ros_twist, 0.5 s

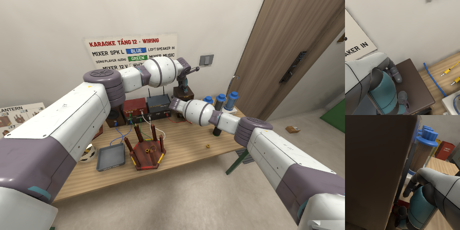R 819 -120 41, 28 7 -96, 23 -97 0, 15, tips 24 33 133, 26 83 135, 9 54 92. L 901 -93 231, -10 -20 -97, -96 -25 15, 14, tips 24 -34 133, 26 -82 135, 9 -54 93. Base. Head 0 45. Camera 116 0 743, 71 0 -70, 0 -100 0

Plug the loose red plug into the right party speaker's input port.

right_twist: {linear: {x: 0.000, y: 0.000, z: 0.000}, angular: {x: 0.00, y: 0.00, z: 0.00}}
right_gripper: {position: 0.007}
right_thumb: {thumb_x: 0.000, thumb_y: 0.005, thumb_z: 0.001}
right_index: {index_x: 0.002, index_y: -0.015, index_z: 0.000}
right_middle: {middle_x: 0.000, middle_y: 0.000, middle_z: 0.000}
left_twist: {linear: {x: 0.000, y: 0.000, z: 0.000}, angular: {x: 0.00, y: 0.00, z: 0.00}}
left_gripper: {position: 0.021}
left_thumb: {thumb_x: 0.000, thumb_y: 0.000, thumb_z: 0.000}
left_index: {index_x: 0.000, index_y: -0.002, index_z: 0.000}
left_middle: {middle_x: 0.000, middle_y: 0.000, middle_z: 0.000}
cmd_vel: {linear: {x: 0.000, y: 0.000}, angular: {z: 0.000}}
head: {pan: 0.00, tilt: 0.00}
